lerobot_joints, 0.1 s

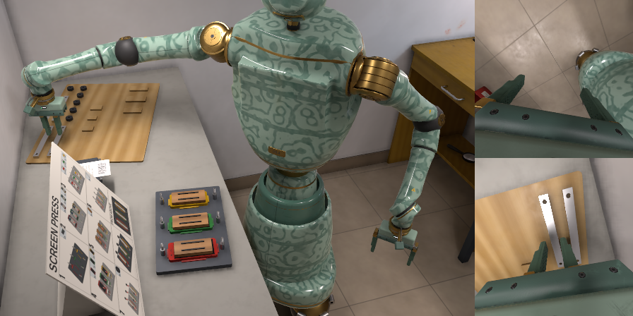R joints 52 74 -37 50 110 -106 -27, 407 -704 854, 0 0 -100, 51 -86 0, 26. L joints -41 27 5 97 43 -55 13, 83 406 528, 1 0 -100, 0 -100 0, 110. Torso joints 266. Base. Camera 1240 459 1744, -69 -38 -61, -48 87 0
{"right_j1.pos": 52.4, "right_j2.pos": 74.1, "right_j3.pos": -36.5, "right_j4.pos": 49.9, "right_j5.pos": 110.4, "right_j6.pos": -105.9, "right_j7.pos": -26.5, "right_grip.pos": 24, "left_j1.pos": -41.0, "left_j2.pos": 27.0, "left_j3.pos": 5.3, "left_j4.pos": 97.4, "left_j5.pos": 43.1, "left_j6.pos": -54.7, "left_j7.pos": 12.7, "left_grip.pos": 100, "t1.pos": 265.7, "forward.pos": 0.0, "left.pos": 0.0, "turn_left.pos": 0.0}

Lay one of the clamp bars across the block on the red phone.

{"right_j1.pos": 52.1, "right_j2.pos": 73.5, "right_j3.pos": -36.5, "right_j4.pos": 49.1, "right_j5.pos": 109.8, "right_j6.pos": -105.0, "right_j7.pos": -27.3, "right_grip.pos": 24, "left_j1.pos": -41.0, "left_j2.pos": 27.0, "left_j3.pos": 5.3, "left_j4.pos": 97.4, "left_j5.pos": 43.1, "left_j6.pos": -54.7, "left_j7.pos": 12.7, "left_grip.pos": 100, "t1.pos": 265.7, "forward.pos": 0.1, "left.pos": 0.0, "turn_left.pos": 0.0}
